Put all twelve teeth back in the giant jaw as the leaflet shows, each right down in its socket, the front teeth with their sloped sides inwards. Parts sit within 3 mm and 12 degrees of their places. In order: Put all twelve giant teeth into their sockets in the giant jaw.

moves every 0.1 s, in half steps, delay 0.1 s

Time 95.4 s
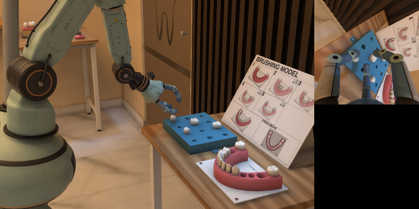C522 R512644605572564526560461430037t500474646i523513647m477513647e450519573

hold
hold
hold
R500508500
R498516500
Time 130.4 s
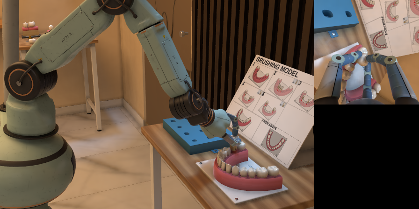C522 R556643535565562545575461447018t500479647i505504640m481514647e471531525

hold
hold
R498502500502500500500
R498506500504500498500
R498510500
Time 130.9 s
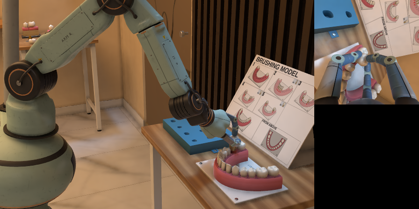C522 R555644535565561546575461446018t500478647i505504640m481514647e471532525

R498510500
R498510502i500499500m511481492
R500510500
R500512500
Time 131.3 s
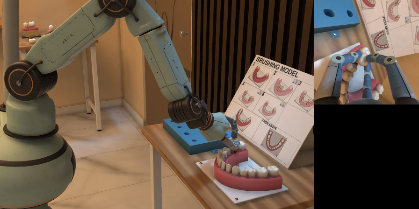C522 R555646535565560546574461446018t500478647i505504640m481513647e473534524

R500512500i501500500m512483492
R500510500
R500510500
R500512500
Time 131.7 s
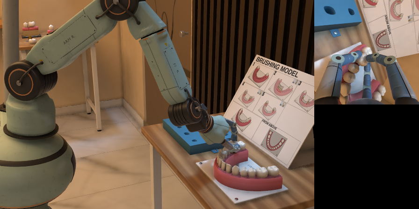C522 R555649535565560546575461446019t500478647i506504640m481513647e474535524

R500510500
R500510500
R500510500
R500510500
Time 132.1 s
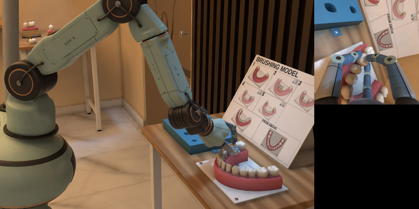C522 R555651535565560546575461446019t500478647i506504640m481513647e475537524

R500508500
hold
hold
Rt500507498m507492497
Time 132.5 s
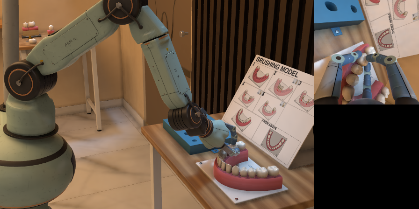C522 R555652535565560546574461446019t500478647i506504640m481514647e476537523

R500500498t500499500m500499500
R500490498t500498500i502501500m498501500
R500474500t500496500i504502501m496501500
R500446500t500491499i513507503m492504499
R498424500t500487499i519511505m488505499
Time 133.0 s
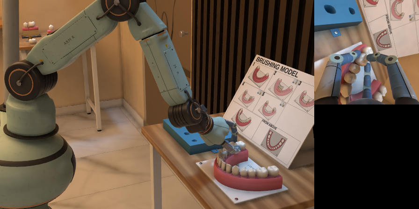C522 R555645535565560546574461446029t500473647i510506641m477516648e472533524

R488408497t500491499i518510504m492503499
R475406493t500496500i513508504
R449424486i507504502m500499500
R428444479502500500500i504502501
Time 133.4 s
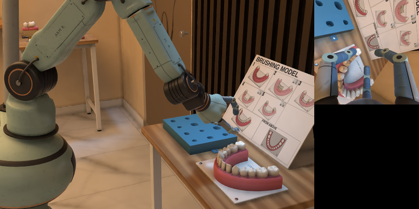C522 R549626533565560546574461446054t500464647i528516646m469519647e459519527

R420472476i502501500
R424494477
R444500483
R469502490
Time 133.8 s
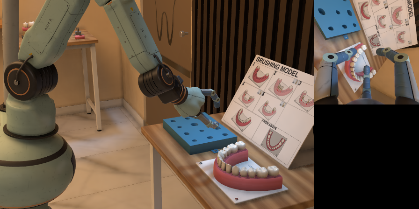C522 R533622529566560546574461445055t500464647i530517646m469518647e450513526

R484502496
hold
hold
hold
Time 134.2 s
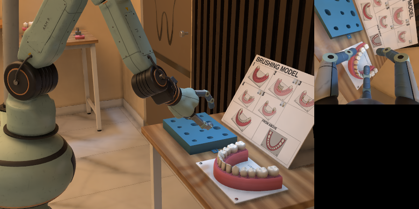C522 R531623528565560546574461445055t500464647i530517646m469518647e449513525

hold
hold
hold
hold
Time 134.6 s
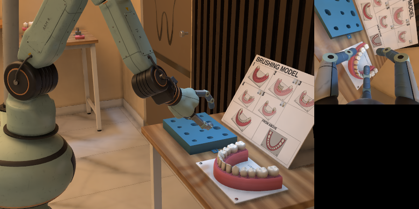C522 R531623528565560546574461445055t500464647i530517646m469518647e449513525

hold
hold
hold
hold
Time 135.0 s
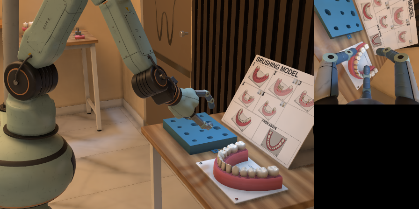C522 R531623528565560546574461445055t500464647i530517646m469518647e449513525

done
